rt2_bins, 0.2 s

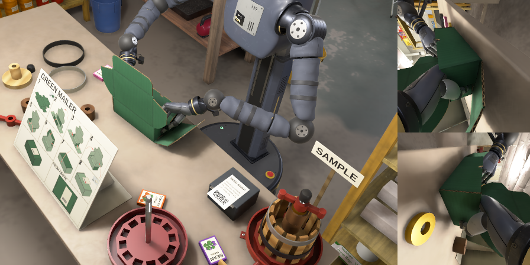R 564 -135 35, 73 20 -66, -20 98 8, 11, tips 12 38 122, 20 64 125, 5 63 125, -12 62 121, -27 63 109. L 522 69 27, 78 12 -61, -13 99 3, 0, tips 14 -43 123, 17 -55 126, 4 -53 125, -12 -51 122, -27 -53 108. Base. Camera 1146 916 1140, -47 -50 -73, -79 61 10

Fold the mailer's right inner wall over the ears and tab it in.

0 128 127 129 136 135 138 254 128 128 128 128 128 128 128 128 128 128 128 128 128 128 128 128 128 128 128 128 128 255 128 128 128 128 128 128 128 128 128 128 128 128 128 128 128 128 128 128
